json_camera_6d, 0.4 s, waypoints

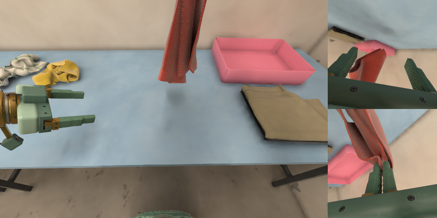R 57 -265 227, 1 0 100, -87 -49 1, 5. L -214 -7 364, 69 -5 72, -57 -65 50, 90. Base. Head 0 52. Camera 485, 0 -62 -79
{"right": {"position": [0.057, -0.265, 0.227], "rotation": [-0.486, 0.874, 0.001, -0.874, -0.486, 0.005], "gripper": 0.005}, "left": {"position": [-0.214, -0.007, 0.364], "rotation": [-0.444, 0.761, 0.473, -0.572, -0.647, 0.505], "gripper": 0.090}, "base": [0.000, 0.000, 0.000], "head": [-0.002, 0.906]}

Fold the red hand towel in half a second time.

{"right": {"position": [0.057, -0.265, 0.227], "rotation": [-0.488, 0.873, 0.003, -0.873, -0.488, 0.004], "gripper": 0.002}, "left": {"position": [-0.214, -0.007, 0.364], "rotation": [-0.444, 0.761, 0.473, -0.572, -0.647, 0.505], "gripper": 0.090}, "base": [0.000, 0.000, 0.000], "head": [-0.004, 0.905]}
